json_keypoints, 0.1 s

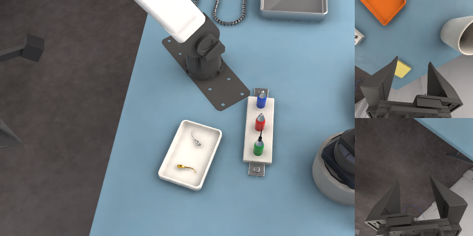R 397 -295 965, -5 1 -100, 0 100 1, 75. L 397 296 959, -3 2 -100, 0 100 2, 75. Camera 334 140 1470, -24 -50 -83, -85 52 -7
{"right": {"points": [403.0, -295.3, 1085.2, 397.0, -342.1, 965.0, 397.5, -247.1, 965.6]}, "left": {"points": [401.1, 293.1, 1078.8, 397.4, 343.0, 959.9, 397.5, 248.0, 957.9]}}

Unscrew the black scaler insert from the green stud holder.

{"right": {"points": [403.0, -295.3, 1085.2, 397.1, -335.6, 965.1, 397.5, -253.6, 965.5]}}
